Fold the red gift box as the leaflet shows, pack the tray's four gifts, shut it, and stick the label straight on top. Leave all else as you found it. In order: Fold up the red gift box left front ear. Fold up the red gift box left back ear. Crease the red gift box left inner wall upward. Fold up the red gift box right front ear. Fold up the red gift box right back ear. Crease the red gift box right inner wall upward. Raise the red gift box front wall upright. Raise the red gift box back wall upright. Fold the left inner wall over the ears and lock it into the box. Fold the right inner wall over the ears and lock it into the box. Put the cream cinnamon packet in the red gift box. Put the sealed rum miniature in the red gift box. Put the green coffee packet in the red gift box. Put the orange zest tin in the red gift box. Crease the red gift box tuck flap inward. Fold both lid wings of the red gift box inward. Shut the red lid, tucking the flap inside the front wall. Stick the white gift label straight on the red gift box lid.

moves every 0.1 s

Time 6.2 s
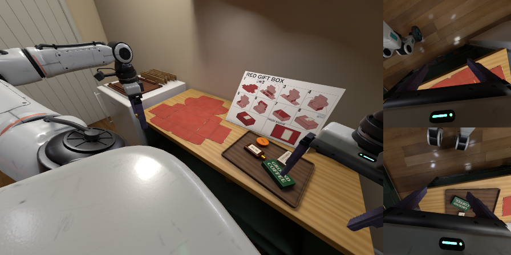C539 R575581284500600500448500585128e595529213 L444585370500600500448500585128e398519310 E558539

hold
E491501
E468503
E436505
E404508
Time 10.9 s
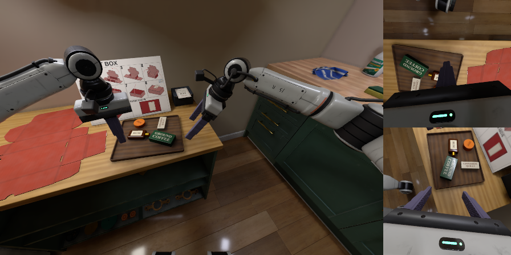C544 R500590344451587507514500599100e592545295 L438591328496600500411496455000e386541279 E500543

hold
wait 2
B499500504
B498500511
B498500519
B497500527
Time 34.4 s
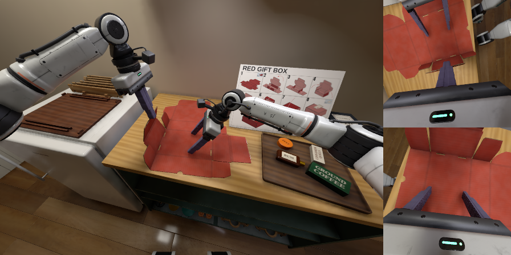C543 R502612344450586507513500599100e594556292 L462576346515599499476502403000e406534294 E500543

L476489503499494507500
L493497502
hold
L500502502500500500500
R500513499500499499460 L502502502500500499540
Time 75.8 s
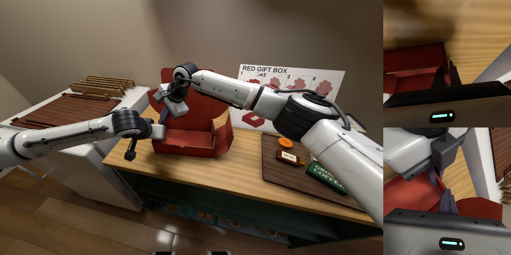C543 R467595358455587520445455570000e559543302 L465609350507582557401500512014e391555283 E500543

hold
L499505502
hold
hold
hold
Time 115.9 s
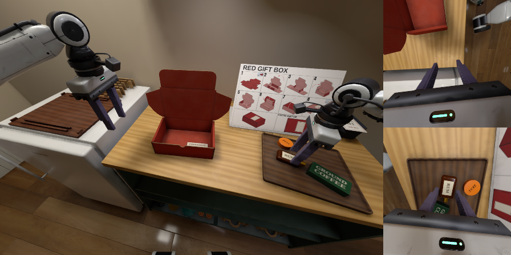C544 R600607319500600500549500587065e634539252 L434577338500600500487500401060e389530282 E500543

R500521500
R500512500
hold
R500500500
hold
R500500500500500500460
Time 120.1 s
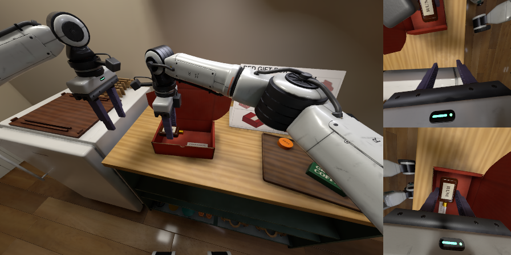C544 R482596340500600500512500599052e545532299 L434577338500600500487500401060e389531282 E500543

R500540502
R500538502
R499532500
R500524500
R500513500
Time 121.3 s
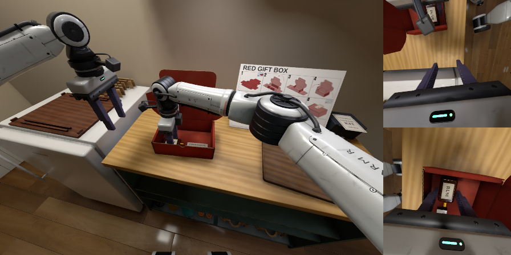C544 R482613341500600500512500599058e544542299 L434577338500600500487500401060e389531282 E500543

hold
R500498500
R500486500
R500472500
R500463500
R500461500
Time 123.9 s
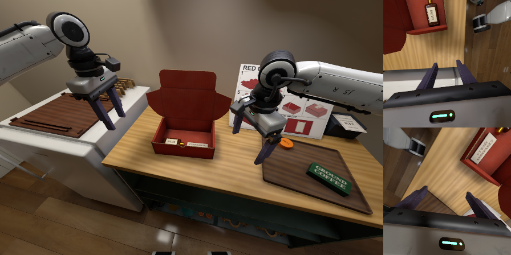C544 R553591320507600506469497595126e611532283 L434578338500600500487500401060e389531282 E500543

R551503485499491498500e536502465
R551505485500492497500
R551505485500492497500
R551505485500491498500
R551505485500491498500
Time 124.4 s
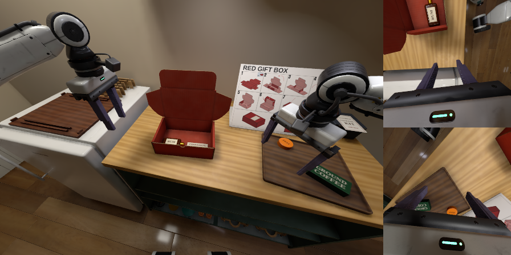C544 R581594311510599508453498588126e630535260 L434577338500600500487500401060e389531282 E500543

R551505485500491497500
R550504485500491497500
R550504486500492498500
R551505486500492498500
R550505486501491498500
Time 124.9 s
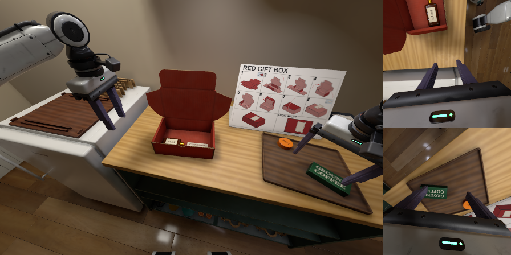C544 R609597303512599510439499580126e638537234 L434577338500600500487500401060e389531282 E500543

R543504487500492498500
R534503490500494498500
R520502495
R508501498500499499500
hold
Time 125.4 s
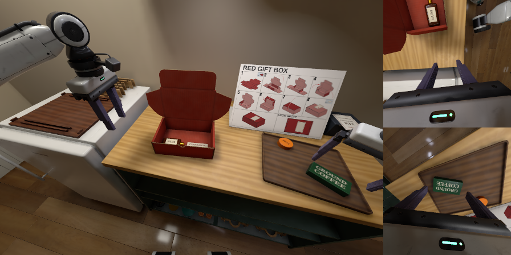C544 R621598299513599512433500575126e639537222 L434577338500600500487500401060e389531282 E500543

hold
hold
R500509500
R501518501
R501522501
R500522501
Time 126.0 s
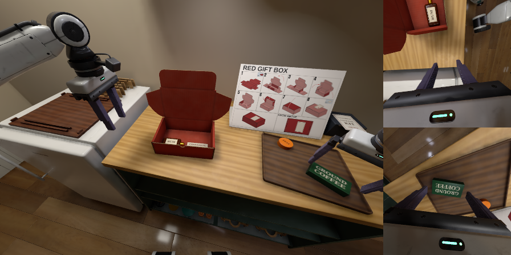C544 R621604300513599511433500575126e639537222 L434577338500600500487500401060e389531282 E500543

R500522500
R500520500
R500512500
R500504500
hold
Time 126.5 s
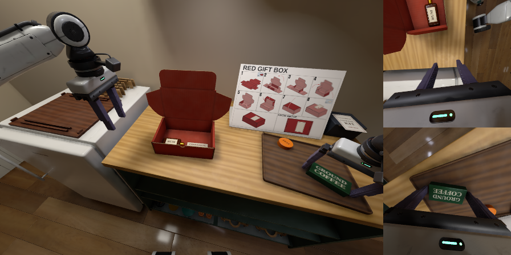C544 R621612300513598511433500575126e639538222 L434577338500600500487500401060e389531282 E500543

hold
R500499500500500500495
hold
R500500500
R500500500500500500495
hold
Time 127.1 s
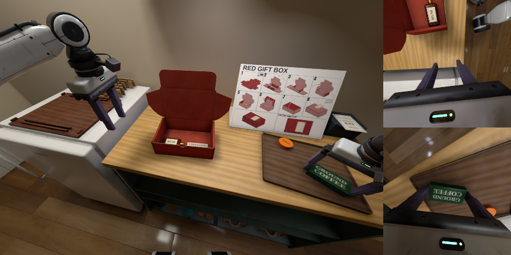C544 R621612300513598511433500575117e639538222 L434577338500600500487500401060e389531282 E500543

R500500500500500500495
hold
R500500500500500500495
hold
R500500500500500500495
hold
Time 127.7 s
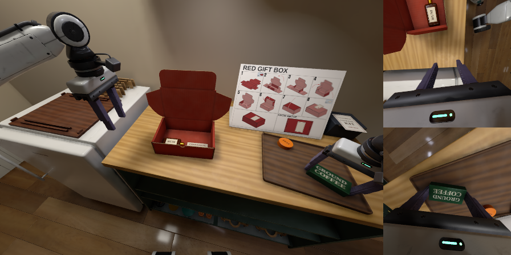C544 R621612300513598512433500575108e639538222 L434577338500600500487500401060e389531282 E500543

R500500500500500500495
R500498500500500500504
R500485500
R497471502
R485468507500497500500
R471474514500494500500
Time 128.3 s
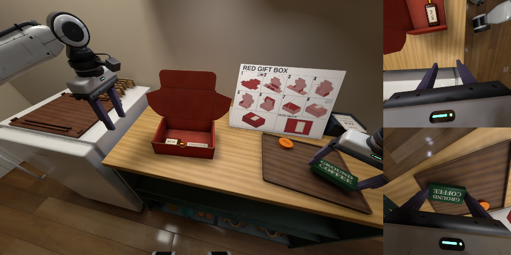C544 R619602301512598512432500573108e639537224 L434577338500600500487500401060e389531282 E500543

R459483519500493500500
R452491522500492500500e495498545 Le501500500
R449494523500491500500e490495548
R449494524500491500500
R449495523500491500500
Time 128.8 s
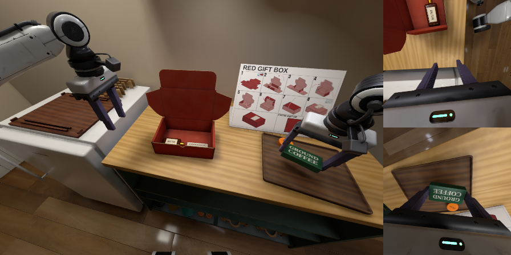C544 R596596312511598513423500563108e635536248 L434577338500600500487500401060e389531282 E500543

R450494523500491501500
R450494523501491501500
R449494523501491501500
R449494523500491500500e468493543
R449494523500491500500e465492540
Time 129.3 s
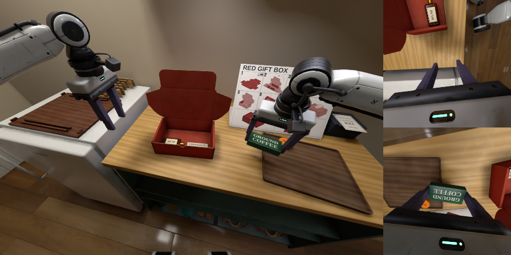C544 R565593326509599515412501548108e621533273 L434577338500600500487500401060e389530282 E500543

R449494524501491501500e465495535
R450494524501491501500e464496531
R450495523501491501500
R449496523501491500500
R449497524501491500500
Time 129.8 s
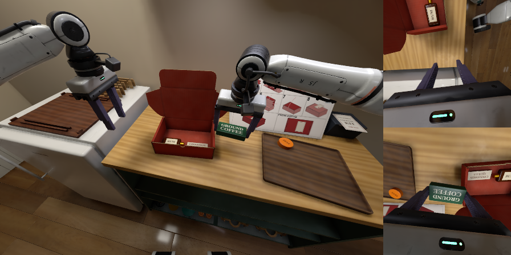C544 R537590339506599516405501532108e599531291 L434577338500600500487500401060e389530282 E500543

R449498524501491500500
R449500523501491501500
R450500523501491501500
R456500521501492500500
R464500517501493500500
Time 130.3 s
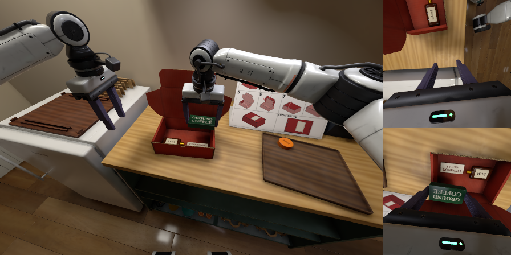C544 R510590351503599516401501516108e572530300 L434577338500600500487500401060e389530282 E500543

R480500510
hold
hold
R501500500
R500502500
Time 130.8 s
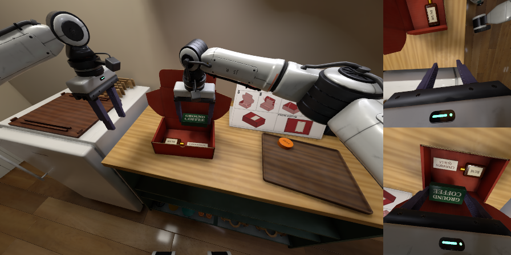C544 R505590354502598518401500513108e566530301 L434577338500600500487500401060e389530282 E500543

R500516500
R500532500
R500539501
R500538500
R500532500
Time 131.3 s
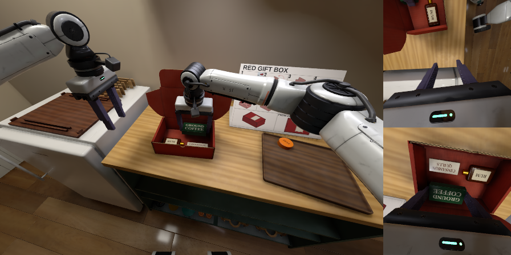C544 R505606354503598517401500513108e566538301 L434577338500600500487500401060e389530282 E500543

R500525500
R500513500
hold
hold
R500500500500500500510
R500500500500500500506
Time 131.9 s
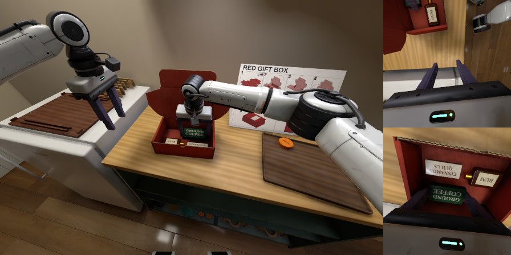C544 R505612354502598517401500513108e566541301 L434577338500600500487500401060e389530282 E500543

hold
hold
R500498500
R500485500
R500470500
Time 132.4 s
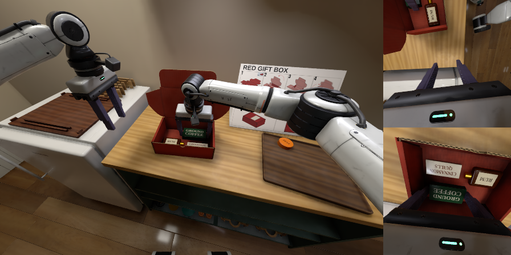C544 R505610354502598517401500513114e567540301 L434577338500600500487500401060e389530282 E500543

R500460500
R502458500
R513464498
R527474496
R542487495
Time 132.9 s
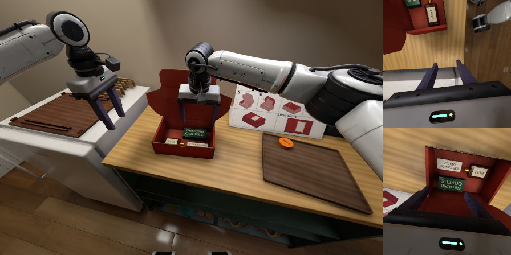C544 R511590353502598518401500513114e572530300 L434577338500600500487500401060e389530282 E500543

R551497493
R555501492
R555502492499499500500
R555503492
R555505492
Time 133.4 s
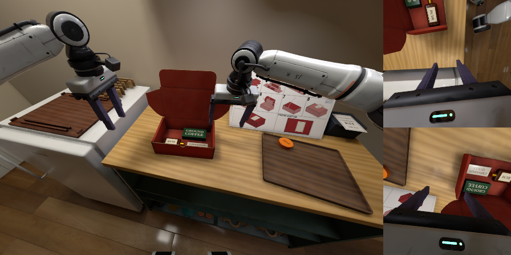C544 R540590349502598518401500512114e599532292 L434577338500600500487500401060e389530282 E500543

R555507492
R554507492
R554507493
R554507493
R555508492
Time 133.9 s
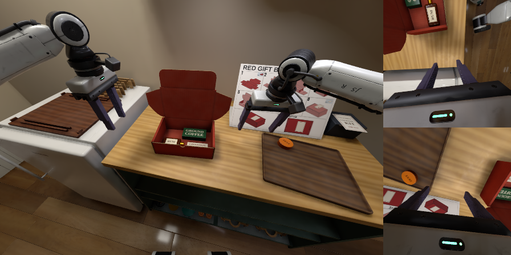C544 R571594344502598518401500512114e619535276 L434577338500600500487500401060e389530282 E500543

R555507492
R554507492
R553507492e518500472
R546506494
R537504495
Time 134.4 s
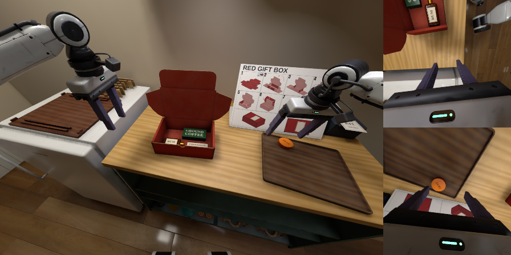C544 R599598340502598517401500512114e630537260 L434577338500600500487500401060e389531282 E500543

R522503497
R509501499
hold
hold
hold
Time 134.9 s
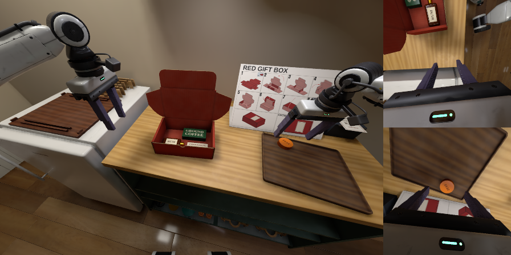C544 R605599339502598517401500512114e631537258 L434577338500600500487500401060e389531282 E500543

R501508501500500500460
R502517501500500500460
R502521501500500500460
R502521501
R501521500500500500473
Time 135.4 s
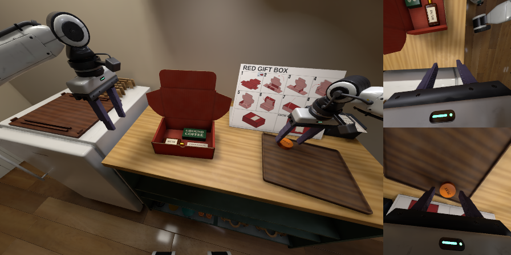C544 R606608339502598517401500512074e631539258 L434577338500600500487500401060e389531282 E500543

R500519500
R500512500
hold
hold
hold
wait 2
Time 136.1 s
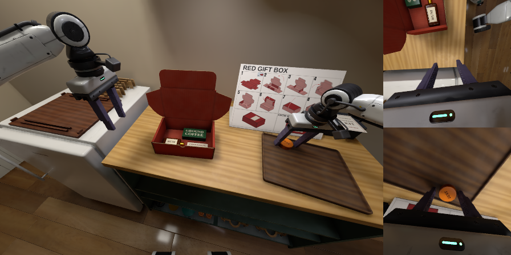C544 R606612339502598517401500512073e631541258 L434577338500600500487500401060e389531282 E500543

R500500500500500500460
R500500500500500500460
R500500500500500500460
R500500500500500500490
R500491500500500500490 L500497501501503500500
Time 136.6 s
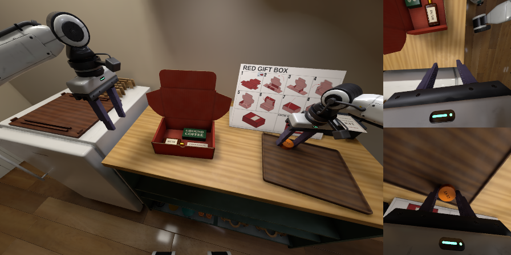C544 R606612339502598517401500512055e631541258 L434577338500600500487500401060e389531282 E500543

R500477500500500500490 L501492504502508501500
R491468501 L502488507503512502500e504486501
R476469502 L503485508503515503500e506483502
R462476503 L503484509503517503500
R451485504e486492523 L503484510503518503500
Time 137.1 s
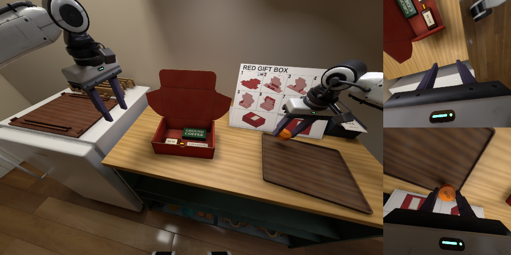C544 R594597341502598518401500512055e629537262 L435570342496600506461504408060e391525283 E500543

R446491505e482493528 L503483510504518502500
R445492505e479493529 L504483509504518502500
R445493504 L503483509504518503500
R445492505 L503483510503518503500
R445492506 L504483510503517503500
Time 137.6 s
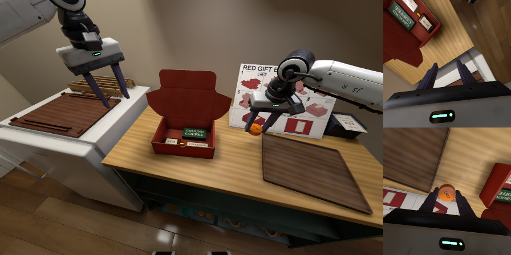C544 R567593343503598517401500512055e617534278 L437561347495599513434507425060e395521285 E500543

R445494506 L504484509504517503500
R445495506 L504483509504518503500
R445494507501500501500 L504483510504518502500
R445495507 L504484510503517502500
R445497507 L504483509504517503500
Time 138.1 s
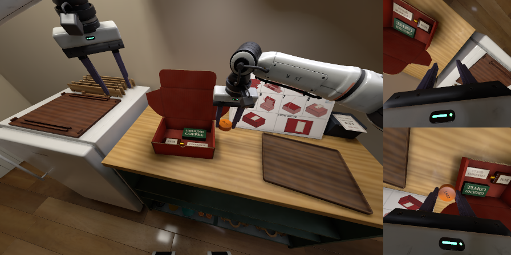C544 R533590347502598517401500512055e596532293 L440551353496598522411507454060e398517286 E500543

R445498508 L504483509504518503500
R445499508 L504483509504518503500
R446499509 L505483510504518503500e505490500
R446499509 L505483509503518503500
R446500510 L505483509503517503500
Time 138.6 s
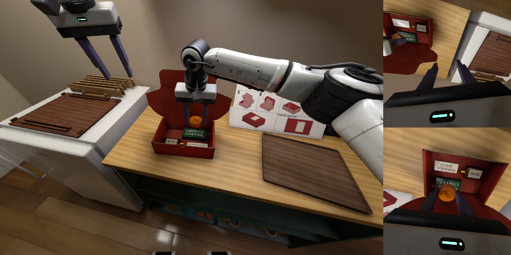C544 R503590352502599517401500512055e568530301 L442542358500596529401503487060e401513286 E500543

R445501511 L504483509504517502500
R449500511 L504485509504517502500
R456500510501500500500 L504487507503514502500
R470500508 L503491505502510502500
R487500504 L501496502
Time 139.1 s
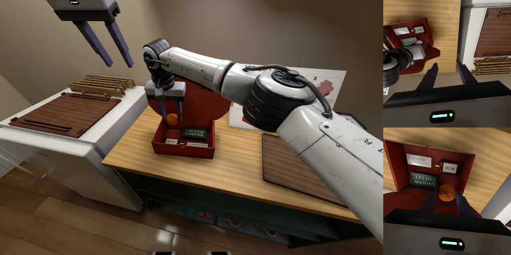C544 R481590357502599517401500512055e537530297 L444535361504594534401500513060e404511287 E500543

hold
R501500501
L500500500
hold
R500509500
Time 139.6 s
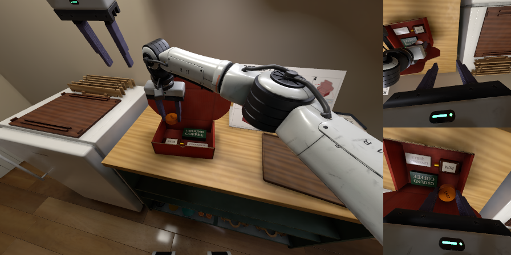C544 R481590357502598518401500512055e537530297 L444535361504594534401500513060e403510287 E500543

R500525500
R501536501
R501539501
R500536500
R499529500
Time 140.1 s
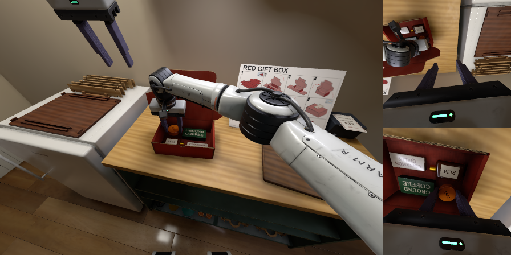C544 R481609357502598517401500512055e537539298 L444535361504594534401500513060e403510287 E500543

R499519500
R500508499
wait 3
R500500500500500500510
R500500500500500500506
hold
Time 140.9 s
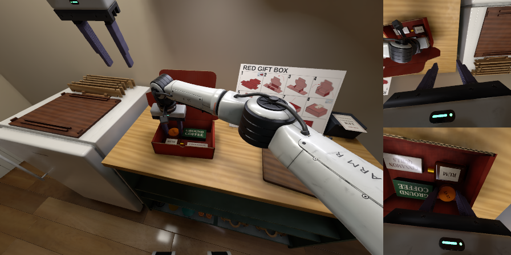C544 R481613357502598518401500512055e537542298 L444535361504594534401500513060e403510287 E500543

hold
hold
hold
R499492500
R500477500
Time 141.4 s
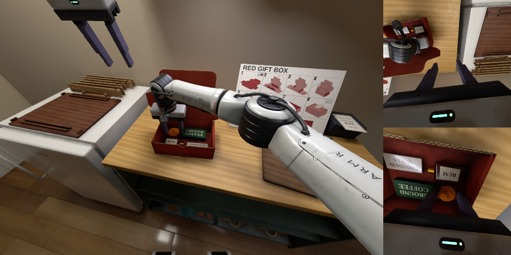C544 R481611357502598517401500512061e537541298 L444535361504594534401500513060e403510287 E500543

R500465500 L507500501
R500459500 L519500503
R504460499499503501500 L532500505
R511465496499508502500 L541500506
R518474493499512503500 L546500506e532492510
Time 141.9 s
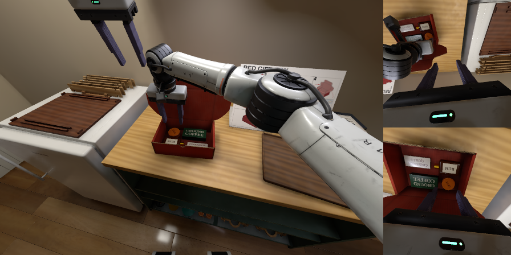C544 R483591356501599517402498518061e541531298 L457535363504594534401500513060e412509291 E500543

R523484491498516504500 L547500506e534492509
R525491490498518505500 L546500507e536494508
R526493490498518505500 L546501507e539495507
R526494490498518505500 L540504505
R525494490498518505500 L531510501
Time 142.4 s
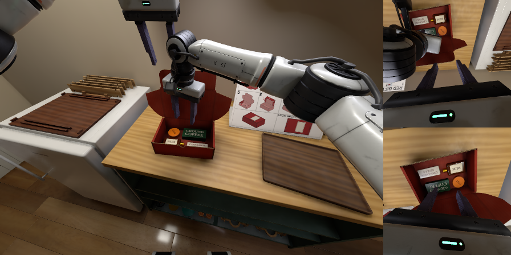C544 R496585351497599515413491549061e560529301 L481536366504594533401500512060e432506295 E500543

R525494490498518505500 L519515500
R525493490497518505500 L508515500
R525493490497518505500 L501512496
R525493490498517505500 L498509490
R525493490498517505500 L497509485
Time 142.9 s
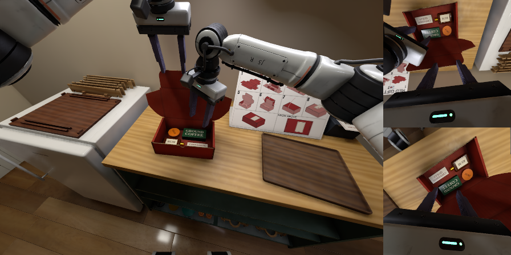C544 R510581345492599513436485575061e579529299 L486542364504594535401500512060e431509296 E500543

R525494491498518505500 L497512484
R525494491497518505500 L497515483
R525494492497518505500 L497518483
R525494492498518504500 L497523484e485508499
R525494492498518504500 L497528485
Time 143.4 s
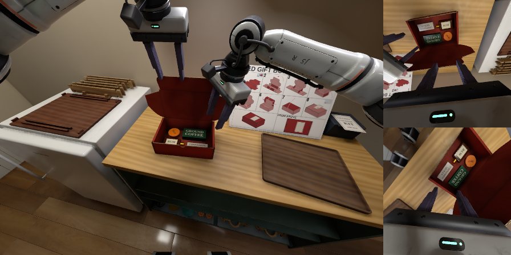C543 R524577340487598514467483593061e595530294 L485544355505593537401500512060e423511296 E500543

R524493493498518505500 L497532488
R523492495498517505500 L498528490
R520491497497517505500 L498521492
R517490499497518505500 L498512496
R514489503498518505500 L499495503
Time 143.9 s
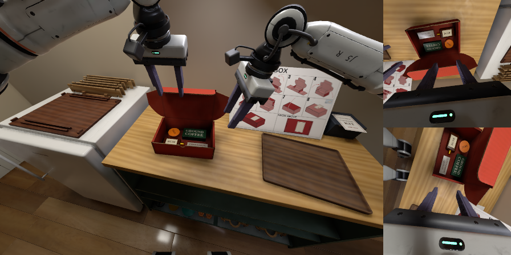C544 R536572337482597515502485599061e607530286 L485555349504594535401500513060e417516295 E500543

R511487506499518505500 L500471512
R508486509498518505500 L498463515500503500500
R505485512498518505500 L493474511500508500500
R501484515498517504500 L487485508500513500500
R499483517499517504500 L484487507500516500500
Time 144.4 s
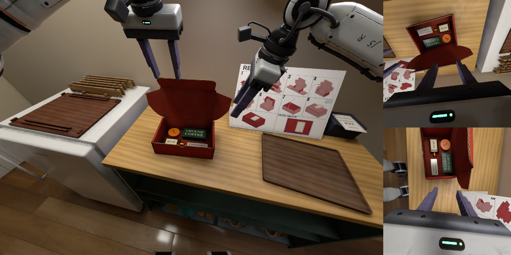C544 R540565342479596519536490593061e608527285 L482542355508594533403500524060e420511295 E500543

R498482519499518505500 L481490508500517500500e487499495
R497482520499518505500 L479496509500518500500e485501495
R496483521499518505500 L477501509501518500500
R496485522499518505500 L477504509501518500500
R495496521499515504500 L477505509500518500500
